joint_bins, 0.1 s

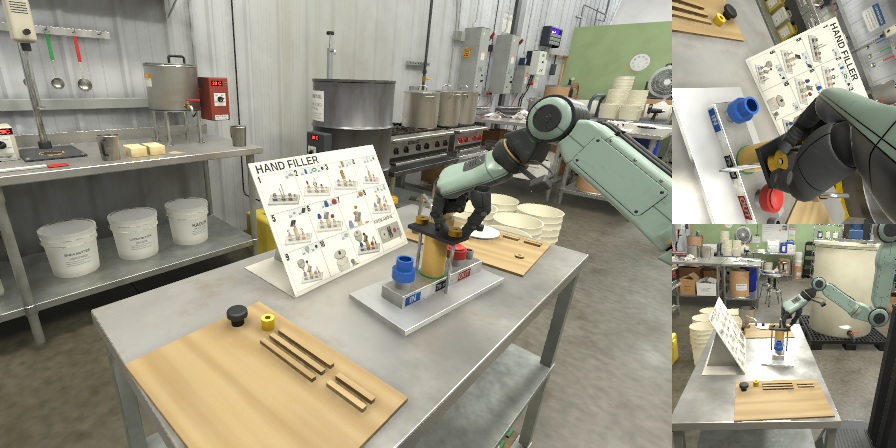R joints 7 -9 129 9 -79 -42, 508 -24 167, 19 -28 -94, 87 49 3, 11, tips 15 34 148, 21 75 149, 9 54 76, -14 52 67. Torso joints 789. Base. Camera 120 613 437, 71 -60 -36, -64 -77 3

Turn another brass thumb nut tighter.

128 128 128 128 128 128 0 128 128 128 128 128 128 128 128 128 128 128 128 128 128 128 128
